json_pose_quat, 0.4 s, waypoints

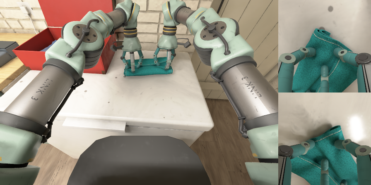R 633 -133 28, -20 1 -98, -55 83 12, 49, tips 0 -32 147, 28 16 146, -28 16 147. L 614 32 27, -19 -4 -98, 42 90 -12, 44, tips 0 30 147, 26 -15 147, -26 -15 147. Base. Head 0 48. Camera 106 0 401, 66 0 -75, 0 -100 0
{"right": {"position": [0.633, -0.133, 0.028], "rotation": [0.092, 0.293, -0.951, -0.035], "gripper": 0.049, "thumb": [0.000, -0.032, 0.147], "index": [0.028, 0.016, 0.146], "middle": [-0.028, 0.016, 0.147]}, "left": {"position": [0.614, 0.032, 0.027], "rotation": [0.090, -0.222, -0.970, 0.040], "gripper": 0.044, "thumb": [0.000, 0.030, 0.147], "index": [0.026, -0.015, 0.147], "middle": [-0.026, -0.015, 0.147]}, "base": [0.000, 0.000, 0.000], "head": [0.001, 0.839]}

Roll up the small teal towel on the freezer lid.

{"right": {"position": [0.633, -0.134, 0.021], "rotation": [0.088, 0.294, -0.951, -0.033], "index": [0.028, 0.016, 0.147]}, "left": {"position": [0.614, 0.032, 0.021], "rotation": [0.088, -0.223, -0.970, 0.038], "gripper": 0.043}}
